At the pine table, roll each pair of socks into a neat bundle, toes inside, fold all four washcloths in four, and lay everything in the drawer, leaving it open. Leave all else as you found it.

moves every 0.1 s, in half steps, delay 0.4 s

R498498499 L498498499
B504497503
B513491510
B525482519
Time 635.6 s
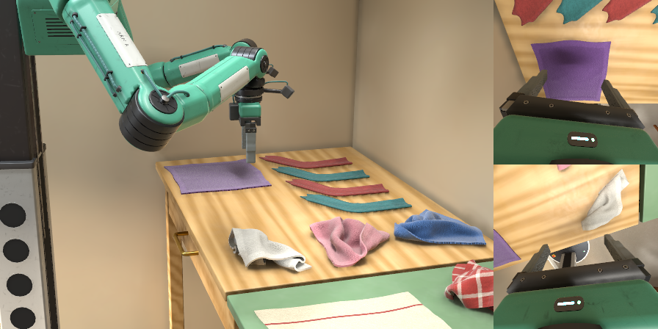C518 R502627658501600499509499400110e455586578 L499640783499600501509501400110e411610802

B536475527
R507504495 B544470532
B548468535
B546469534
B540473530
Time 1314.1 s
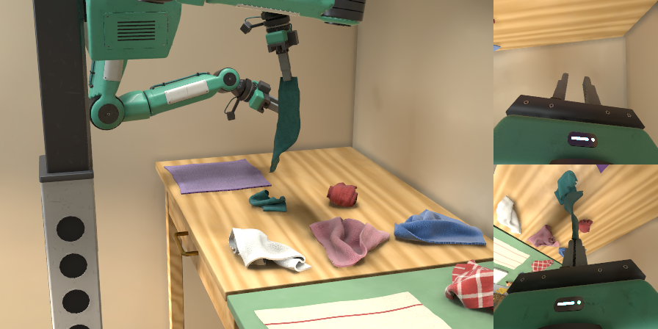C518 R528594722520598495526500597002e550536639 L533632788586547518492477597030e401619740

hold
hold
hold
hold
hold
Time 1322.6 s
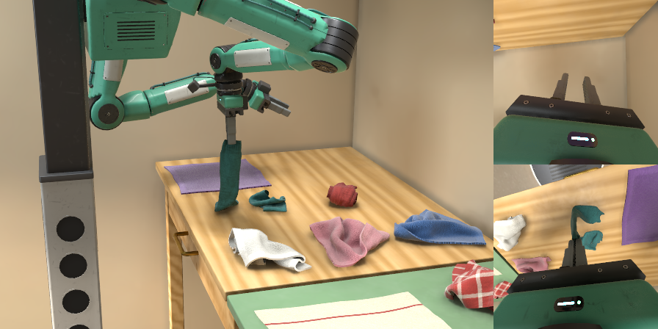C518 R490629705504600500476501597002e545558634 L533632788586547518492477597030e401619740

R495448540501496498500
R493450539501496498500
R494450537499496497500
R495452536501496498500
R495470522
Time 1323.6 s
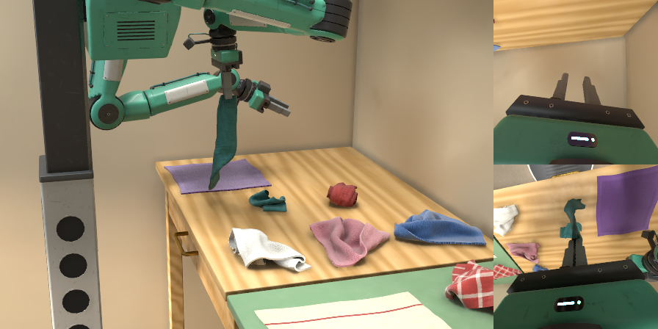C518 R488607724507600501470501595002e544546653 L533632788586547518492477597030e401619740

hold
hold
hold
hold
hold
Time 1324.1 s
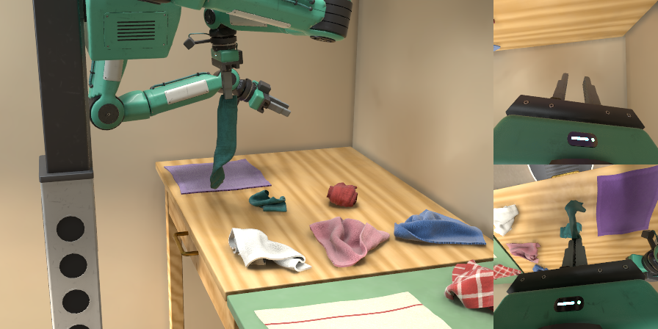C518 R488607724506600501470501596002e544546653 L533632788586547518492477597030e401619740

hold
hold
hold
hold
hold
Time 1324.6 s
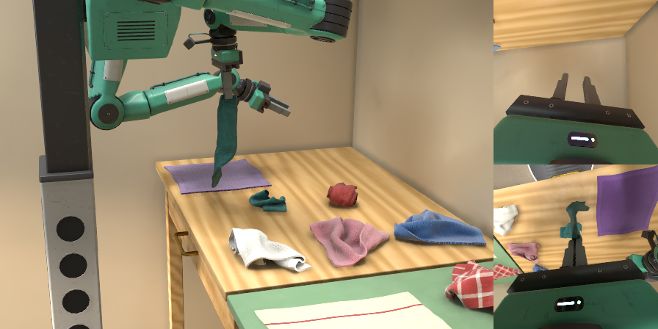C518 R488607724506600501470501596002e544546653 L533632788586547518492477597030e401619740

hold
hold
hold
hold
hold
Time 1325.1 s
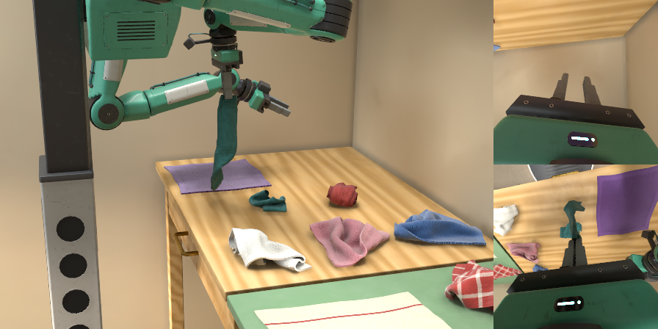C518 R488607724506600501470501596002e544546653 L533632788586547518492477597030e401619740

hold
hold
hold
hold
hold
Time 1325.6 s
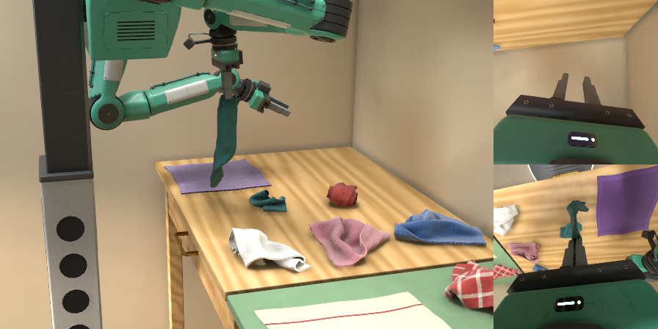C518 R488607724506600501470501596002e544546653 L533632788586547518492477597030e401619740

hold
hold
hold
hold
hold
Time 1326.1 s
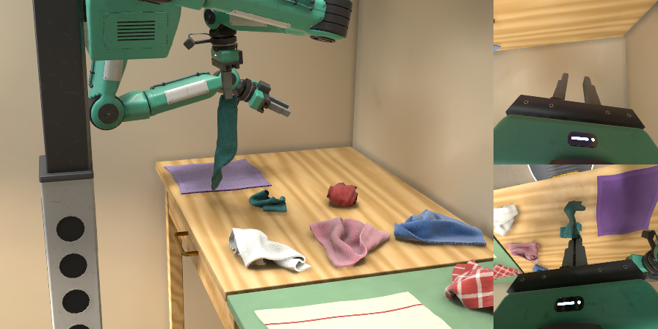C518 R488607724506600501470501596002e544546653 L533632788586547518492477597030e401619740

hold
hold
hold
hold
hold
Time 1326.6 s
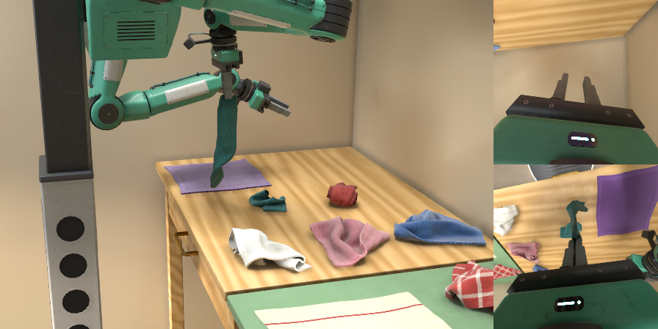C518 R488607724506600501470501596002e544546653 L533632788586547518492477597030e401619740

hold
hold
hold
hold
hold
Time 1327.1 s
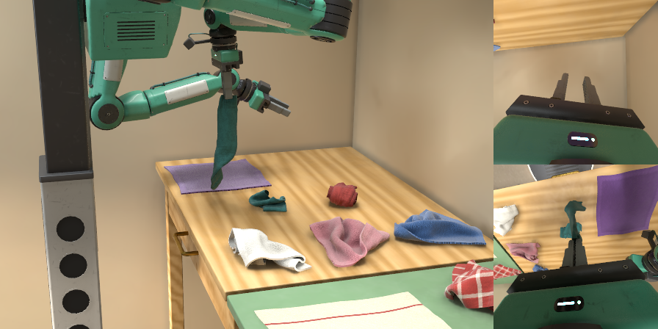C518 R488607724506600501470501596002e544546653 L533632788586547518492477597030e401619740

hold
hold
hold
hold
hold
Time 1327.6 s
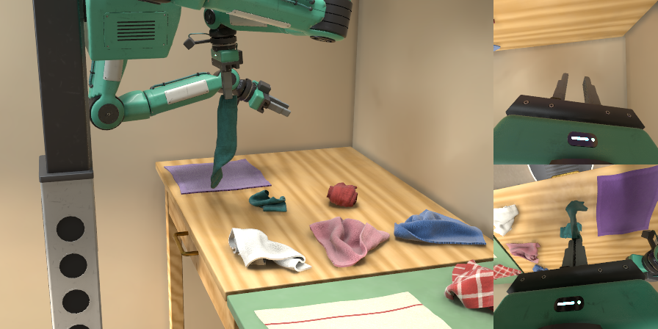C518 R488607724506600501470501596002e544546653 L533632788586547518492477597030e401619740

hold
hold
hold
hold
hold
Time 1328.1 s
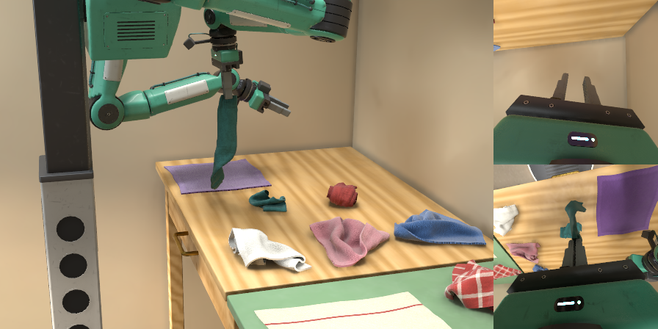C518 R488607724506600501470501596002e544546653 L533632788586547518492477597030e401619740

hold
R496512503498488499500
R496524507498476499500
R498530508498470499500
R499530506498472499500
R497530501499476502500
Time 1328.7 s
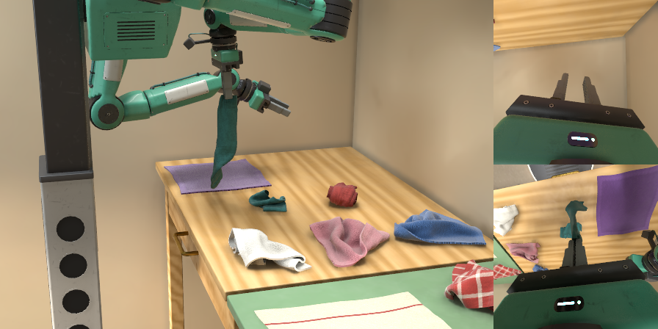C518 R488607724506600501470501596002e544546653 L533632788586547518492477597030e401619740

R497530496499480502500
R499534493500488500500
R499534488500494500500
R499534484
R500534482501498503500
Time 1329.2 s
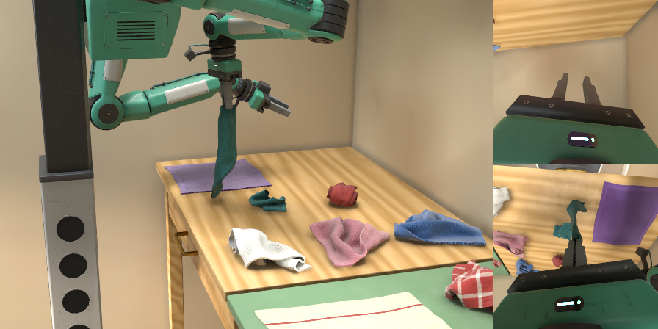C518 R488615726507600500449503586002e543548655 L533632788586547518492477597030e401619740

R500534482
R501532480501500503500
R500530479500504504500
R499530477500506504500
R501528476501506503500
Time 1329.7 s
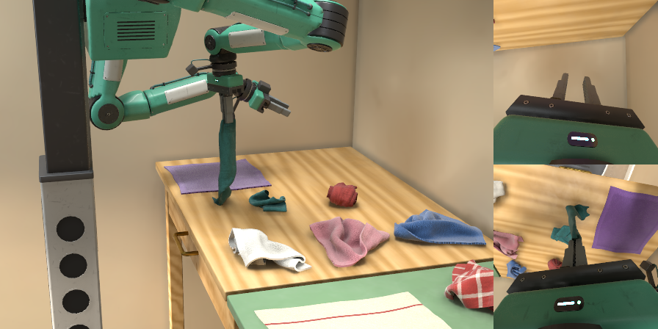C518 R488625723505600500443503582002e543553652 L533632788586547518492477597030e401619740

R501526473499506502500
R502526471498506504500
R501524473500506504500
R500514482
hold
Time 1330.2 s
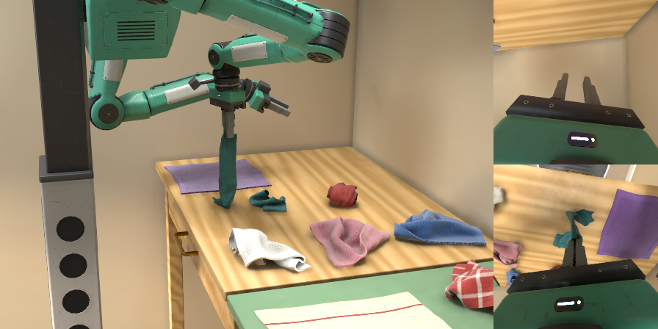C518 R489634717502600500446501584002e543558645 L533632788586547518492477597030e401619740

hold
hold
hold
hold
R499510488500510500500
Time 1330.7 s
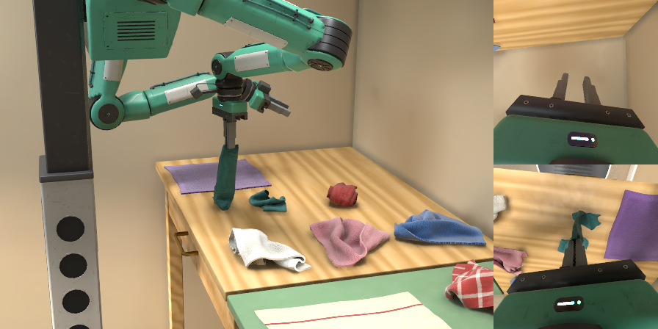C518 R489638713500600500449500586002e543560641 L533632788586547518492477597030e401619740

R500520479500520500500
R498522474501524498500
R498522474501524498500
R500522475500524500500
R501520478500522500500
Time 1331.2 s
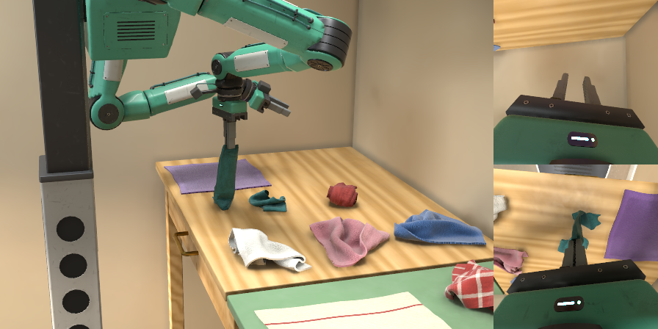C518 R489639712500600499454500589002e542561639 L533632788586547518492477597030e401619740

R499512486500514500500
hold
hold
hold
R498500499501532498500
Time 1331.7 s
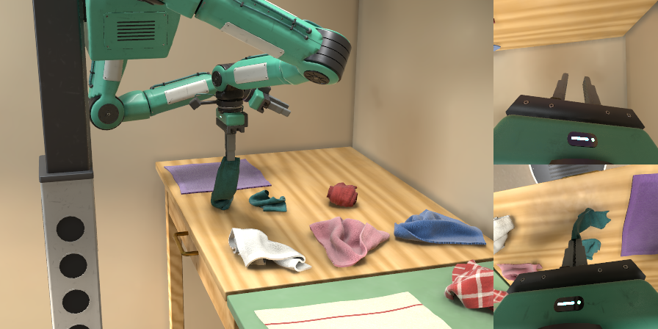C518 R490645706500600500472500596002e541566633 L533632788586547518492477597030e401619740

R498500499501564498500
R497500496501576498500
R498498499501576498500e482532479
R498498499501576498500
R498498499499576497500
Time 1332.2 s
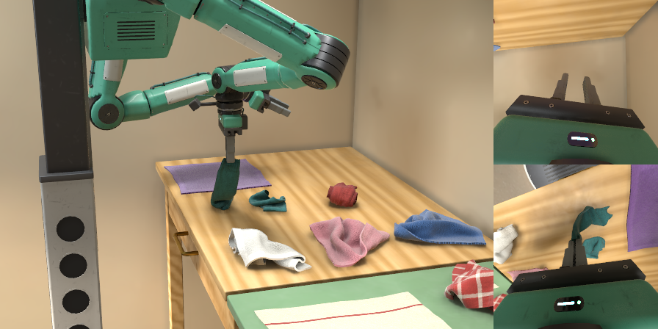C518 R490646706500600500490500599002e540568632 L533632788586547518492477597030e401619740

R496500498499576497500
R496500498501578498500
R497500496501578498500
R499500497501576498500
R498498499501576498500
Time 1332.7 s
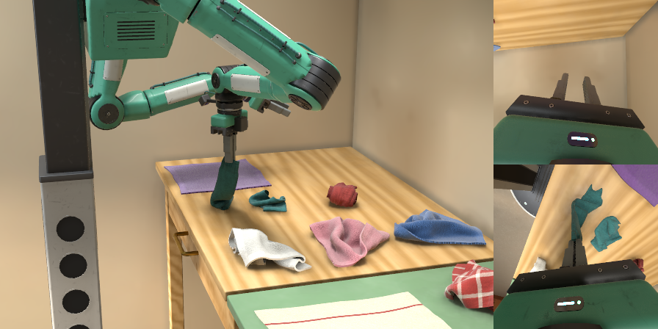C518 R490645706500600500563500578002e533580625 L533632788586547518492477597030e401619740

R496498500500576500500
R496500498498576499500
R496500498499576497500
R498500499499578497500
R498500499501578498500e463532489
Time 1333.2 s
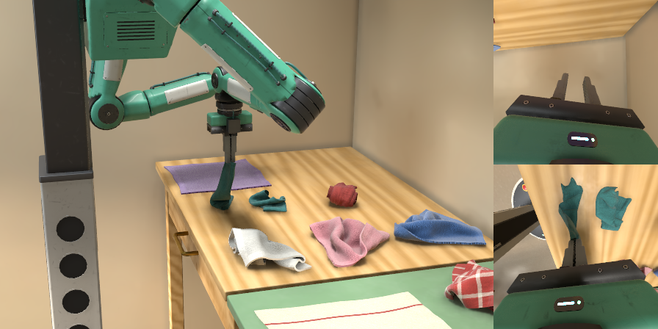C518 R490645706500600500599500516002e524591619 L533632788586547518492477597030e401619740

R498500499501576498500
R496498498499576497500
R496498498499576497500
R496498498501570498500
R498500499501544498500
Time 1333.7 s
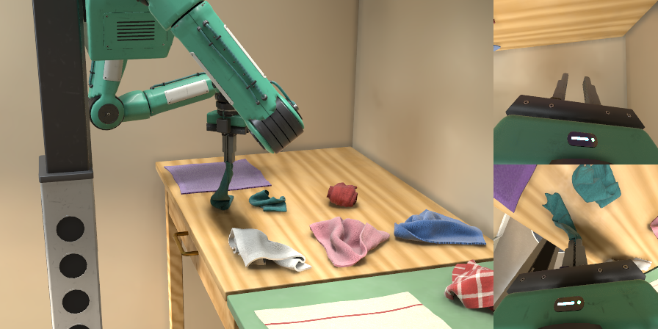C518 R490646706500600500585500447002e513600616 L533632788586547518492477597030e401619740

hold
R500498500500502500500
R498498499500500500500
hold
hold
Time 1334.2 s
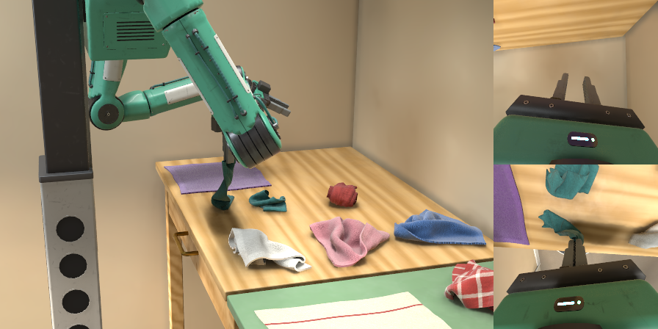C518 R490646706500600500550500414002e503606615 L533632788586547518492477597030e401619740

hold
hold
hold
hold
hold
hold
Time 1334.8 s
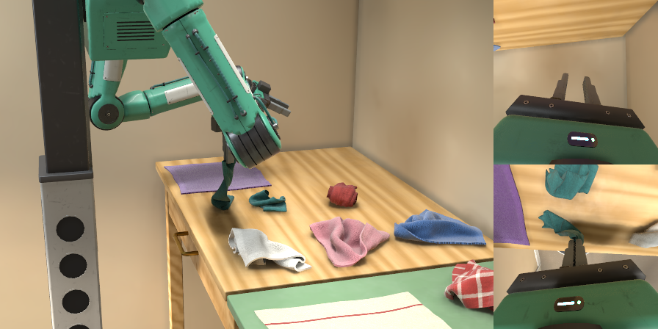C518 R490645706500600500550500414002e503606615 L533632788586547518492477597030e401619740

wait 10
R501502480500504500500
R506506463500508500500
R508510455500508500500
R505512457500508500500e499492454
R504514459500508500500
R505514460500508500500
R507516461500508500500
R508518464500508500500
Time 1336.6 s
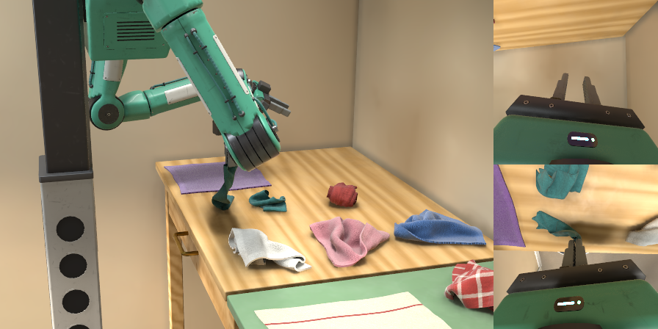C518 R491647700500600500547500412002e503606609 L533632788586547518492477597030e401619740

R507520465
R506522467
R505524469
R505528469
R505530469
